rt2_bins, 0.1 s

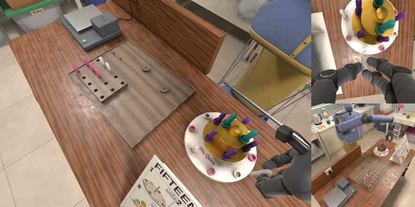R 652 287 193, -6 -3 -100, -100 3 6, 1, tips 0 -12 177, 15 17 179, -15 8 176. Camera 898 179 594, -26 -43 -86, -85 52 0

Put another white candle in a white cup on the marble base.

0 126 132 113 129 128 129 255 128 128 128 128 128 128 128 128 128
